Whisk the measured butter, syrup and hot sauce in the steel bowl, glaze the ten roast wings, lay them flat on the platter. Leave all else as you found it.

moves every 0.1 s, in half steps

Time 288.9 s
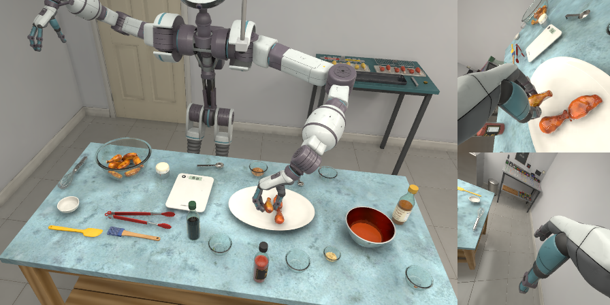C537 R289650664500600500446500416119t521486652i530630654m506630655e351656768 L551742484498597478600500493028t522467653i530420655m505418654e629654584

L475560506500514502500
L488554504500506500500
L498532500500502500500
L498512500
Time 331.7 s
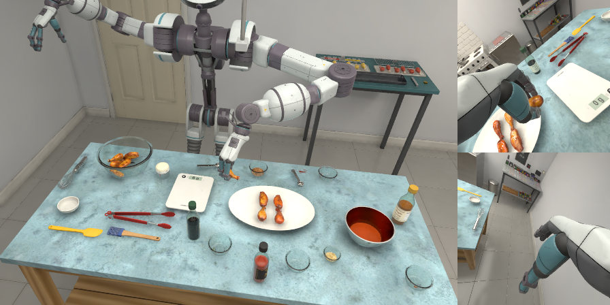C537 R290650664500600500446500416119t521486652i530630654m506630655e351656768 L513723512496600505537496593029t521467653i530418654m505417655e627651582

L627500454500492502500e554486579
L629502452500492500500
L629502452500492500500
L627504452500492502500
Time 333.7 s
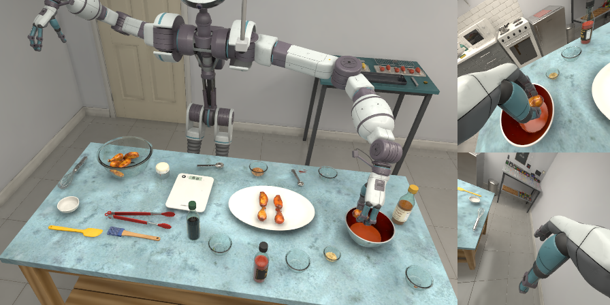C537 R290650664500600500446500416119t521486652i530630654m506630655e351656768 L639733467488599503511498599029t521467653i530418654m505417655e639651600

L535576487499490494500
L510580497499492494500
L500572502499494496500t498493498m501505498e492514483
L498558502
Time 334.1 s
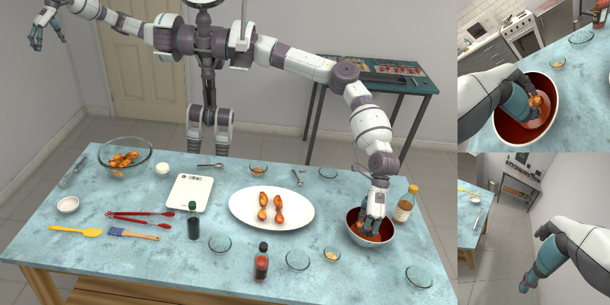C537 R289650664500600500446500416119t521486652i530630654m506630655e351656768 L642748466490599503507498600029t521467653i530419654m506417654e636655596

L498548500
L498530500t500492499i500505499
Lt503491499m500503500
hold
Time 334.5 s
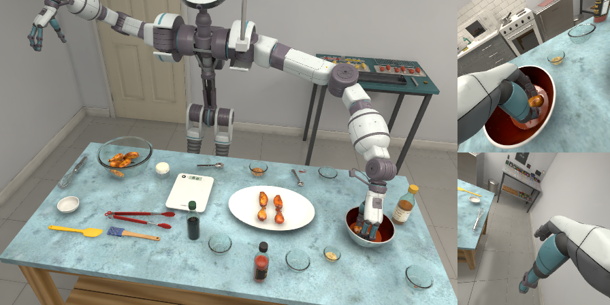C537 R290650664500600500446500416119t521486652i530630654m506630655e351656768 L641753466490599503506498600028t521467653i530419654m506418654e635657594

hold
Lt501491498i500507499m500504499
hold
hold
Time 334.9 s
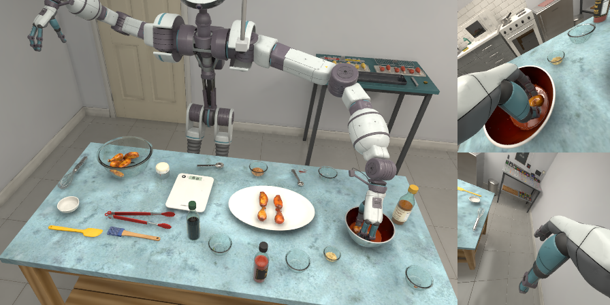C537 R289650664500600500446500416119t521486652i530630654m506630655e351656768 L641753466490599503506498600028t522466653i530419655m506418655e635657594

hold
Lt500490498
Lt500495499i500503499m500501499
Lt500503500i500496500m500495500
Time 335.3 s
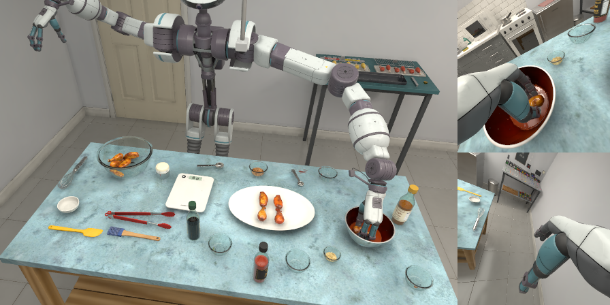C537 R289650664500600500446500416119t521486652i530630654m506630655e351656768 L641753466490599503506498600028t522467653i530418655m506418655e635657594

Lt500508500i500491500m500491500
Lt500509500i500491500m500491500
Lm500495500
hold
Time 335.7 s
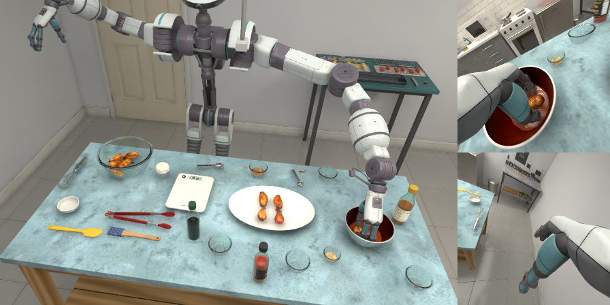C537 R290650664500600500446500416119t521486652i530630654m506630655e351656768 L641753466490599503506498600045t521474653i530409655m506409655e635657594

Lt500503500
hold
L502502502501506504500t500503501
L502502502499514506500
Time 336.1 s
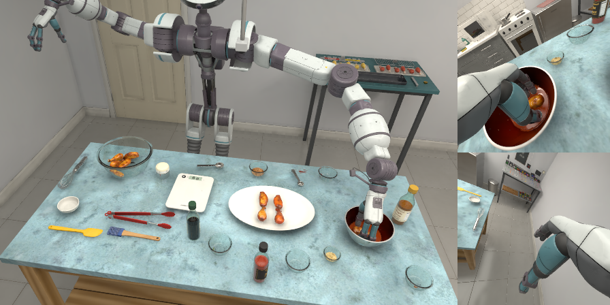C537 R289650664500600500446500416119t521486652i530630654m506630655e351656768 L641753466489599503509498600046t521475653i530409655m506409655e635658594

L504504501499520510500
L502504502499520510500
L502504502499518510500t501502500
L502502502499514508500
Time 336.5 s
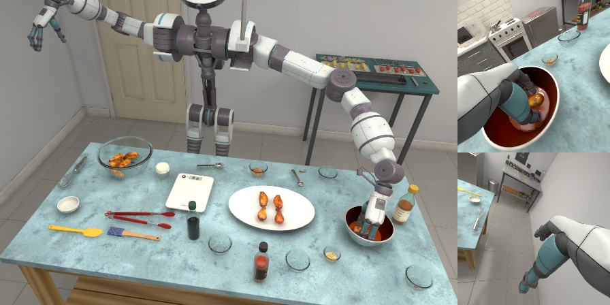C537 R290650664500600500446500416119t521486652i530630654m506630655e351656768 L642754466483598504522500597047t521476654i530409655m506409655e632662591

hold
hold
hold
hold
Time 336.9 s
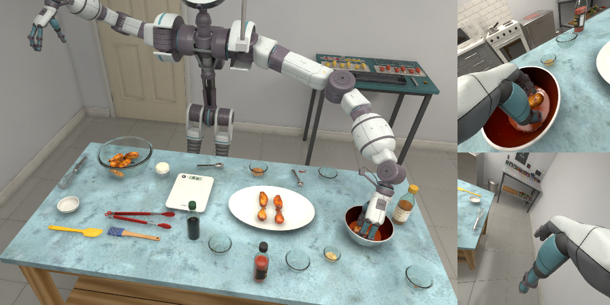C537 R289650664500600500446500416119t521486652i530630654m506630655e351656768 L642754466482598504524500597047t522476653i530409655m506409655e631663590

hold
hold
Lt500500499i500502500
Lt500495500i500506500m500504500
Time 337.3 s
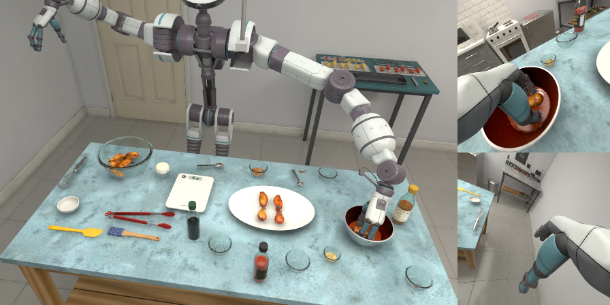C537 R289650664500600500446500416119t521486652i530630654m506630655e351656768 L642754466482598504524500597047t522476653i530410655m506409655e631663590

Li500507500m500505500
Li500507499m500505500
Lt499496500i500507500m500505500
Lt499495500i500506500m500505500
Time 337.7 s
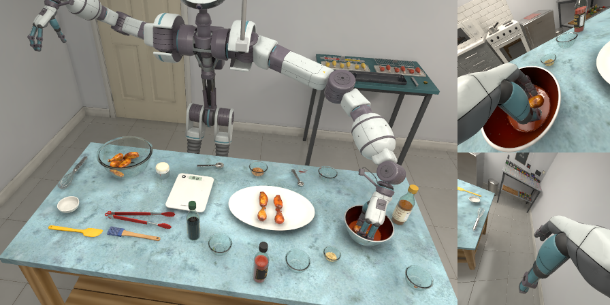C537 R289650664500600500446500416119t521486652i530630654m506630655e351656768 L642754466482598504524500597034t521471653i530418655m506416655e631663590

Lt500495500i500505500m500505500
Lt500500499i500501500m500505500
Lt500501500m500505500
Lm500502500
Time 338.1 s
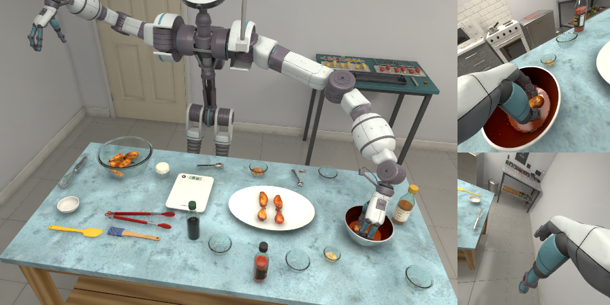C537 R289650664500600500446500416119t521486652i530630654m506630655e351656768 L642754466482598504524500597031t521471653i530420655m506421655e631663590

Lt501494499i500504499m500500499
Lt501490498i499507498m500501499
Lt501492499i499505499
L500502500t501492499i500506499
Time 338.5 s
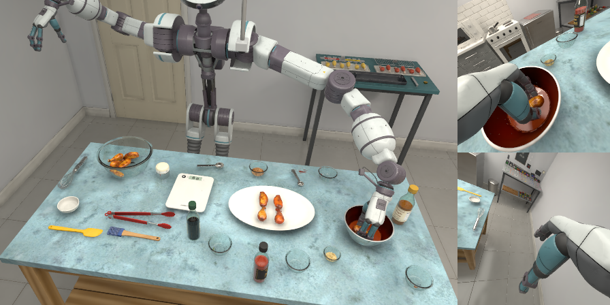C537 R290650664500600500446500416119t521486652i530630654m506630655e351656768 L642754466482598504524500597028t521469653i530421655m506421654e631663590

hold
Lt501491498
L500504500i499507498m500502499
hold
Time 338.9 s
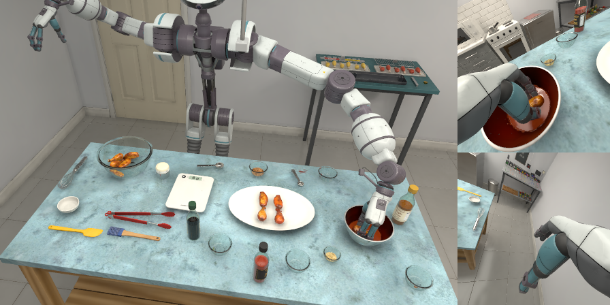C537 R289650664500600500446500416119t521486652i530630654m506630655e351656768 L642754466482598504524500597027t521468653i530421655m506421654e631663590

Lt501491498m500503499
L497502490t501490498i500508498
L492500475t501489498
L497500494
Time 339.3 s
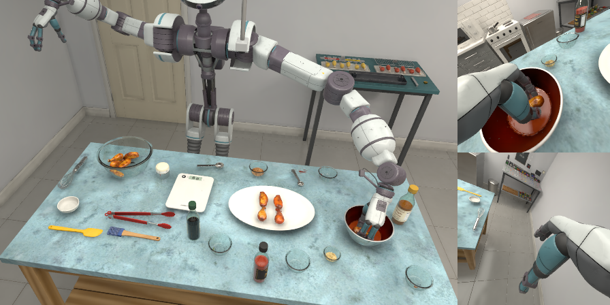C537 R290650664500600500446500416119t521486652i530630654m506630655e351656768 L641754464481598505524500597027t521468653i530421655m506421654e630664588

L510500541
L513500535
L496500468e470512458
L486502458
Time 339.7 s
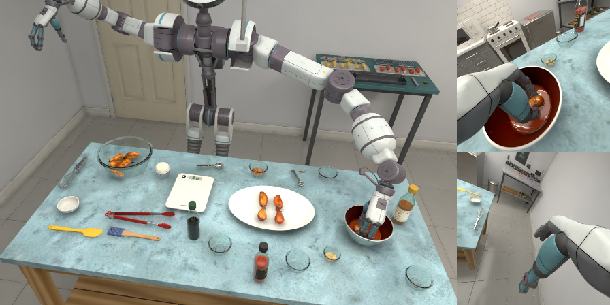C537 R290650666500600499446500416119t521486652i530630654m506630655e351656768 L641754464481598504524501597026t521468653i530421655m506421654e631664589

L501502522
L512504539
L499498480
L489500463
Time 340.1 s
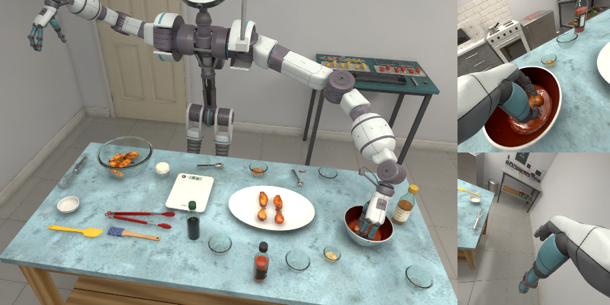C537 R290650665500600500446500416119t521486652i530630654m506630655e351656768 L641753464481598504524501597026t521468653i530421655m506421654e631663589

L502504518
L515504546499500490500
L505500520495500477500
L495500491491502465500
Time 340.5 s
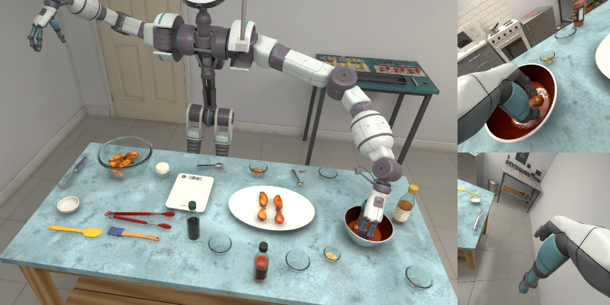C537 R290650664500600500446500416119t521486652i530630654m506630655e351656768 L642754468491600502524500597026t521468653i530421655m506421654e634661593

L498502486490502457500e512468512
L503504492490500457500
L505504495488500457500
L508504499489500465500
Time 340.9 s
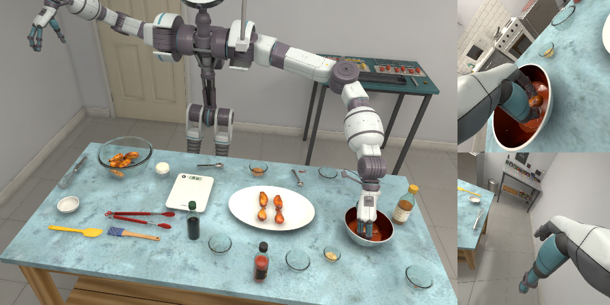C537 R289651664500600500446500416119t521486652i530630654m506630655e351656768 L644754466521598495524500597026t521468653i530421655m506421654e636655596

L506504499493502481500
L504498499
L504490499
L504478499503500508500
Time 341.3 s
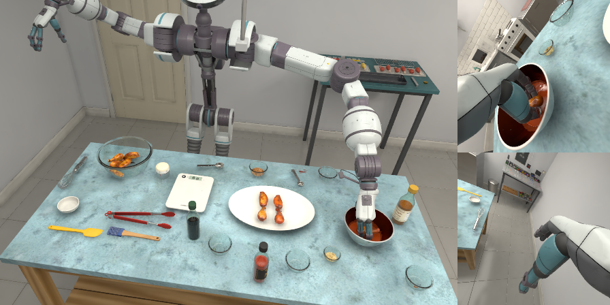C537 R290650664500600500446500416119t521486652i530630654m506630655e351656768 L645752466525597493525500597026t521468653i530421655m506421654e637654598

L506466499507498521500
L506452499509498535500
L500436500512500545500
L492426501513500549500
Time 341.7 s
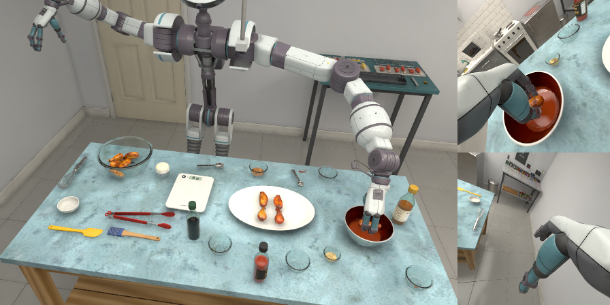C537 R289650664500600500446500416119t521486652i530630654m506630655e351656768 L644742466501600500525500597026t521468653i530421655m506421654e637654597

L490430499510500543500
L490446499509500533500
L494470501
hold
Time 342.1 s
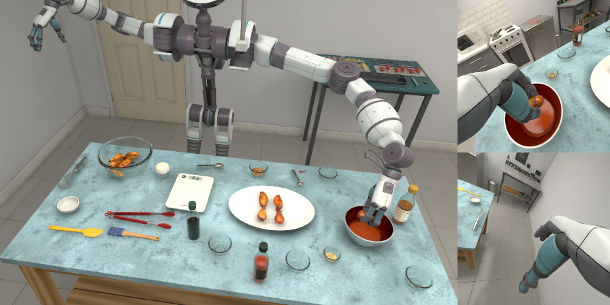C537 R289650664500600500446500416119t521486652i530630654m506630655e351656768 L642733466482598505525500597026t521468653i530421655m506421654e635654595

L500500500500500502500
hold
hold
hold
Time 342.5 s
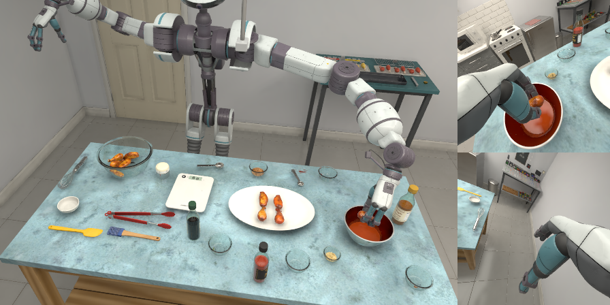C537 R290650664500600500446500416119t521486652i530630654m506630655e351656768 L642733466481598505525500597026t521468653i530421655m506421654e635654594

hold
hold
L475492510500516498500
L446484518501532496500
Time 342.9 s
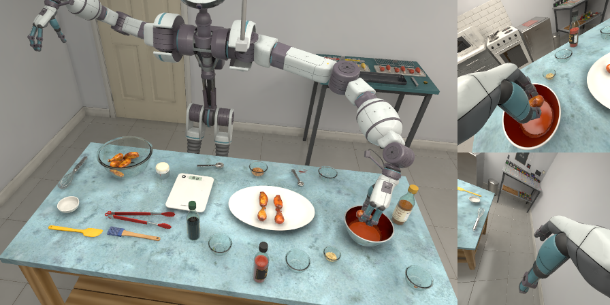C537 R290650664500600500446500416119t521486652i530630654m506630655e351656768 L639732468482598506531500595026t521468653i530421655m506421654e635654595

L420476523501548494500
L409472525501554496500
L401470528501560496500
L401472528503560495500
